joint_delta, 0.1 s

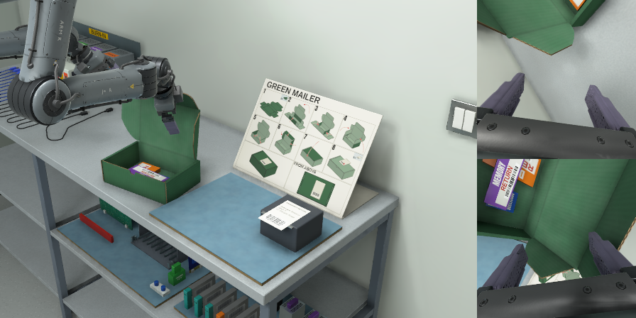R joints -28 -1 0 115 -20 -53 72, 377 -175 1078, 53 21 -82, 63 54 55, 94. L joints -14 6 -5 106 -39 -54 82, 422 120 1079, 45 -35 -82, -45 71 -55, 94. Torso joints 767. Base. Camera -709 -1158 1701, 73 51 -47, 57 -82 1

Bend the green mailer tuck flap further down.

R500499490501513497492500 L496500493503510500495500 B500500500
